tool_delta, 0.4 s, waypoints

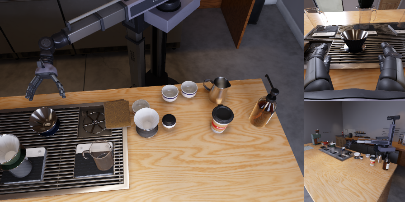R -480 966 724, 9 34 -94, -100 1 -9, 126, tips 18 -74 147, 18 74 147, -18 74 147, -18 -74 147. Camera 1052, 0 81 58, 100 0 0

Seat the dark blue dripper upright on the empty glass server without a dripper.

R454500516500502500500i500500500m500500500r500500500
